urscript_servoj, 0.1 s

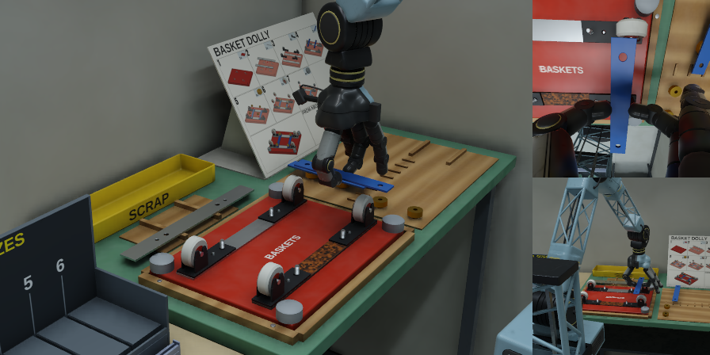R joints 7 27 -6 113 4 40 68, 639 -130 113, 0 0 -100, 10 -100 0, 23, tips 0 -26 158, 30 104 173, 0 20 159, -30 95 176. Torso joints 468. Base. Camera -116 961 695, 60 -69 -40, -76 -65 1
servoj([0.1262, 0.4693, -0.1128, 1.9732, 0.0718, 0.7039, 1.1923])
rq_move(217)
set_thumb([0.000, -0.026, 0.158])
set_index([0.030, 0.104, 0.173])
set_middle([0.000, 0.020, 0.159])
set_ring([-0.030, 0.095, 0.176])
set_torso([0.468])
set_base([0.000, 0.000, 0.0000])

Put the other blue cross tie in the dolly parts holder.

servoj([0.2360, 0.4937, -0.0995, 1.9423, 0.0592, 0.7071, 1.1066])
rq_move(242)
set_thumb([0.000, -0.019, 0.155])
set_index([0.030, 0.108, 0.170])
set_middle([0.000, 0.010, 0.155])
set_base([0.000, 0.000, -0.0002])
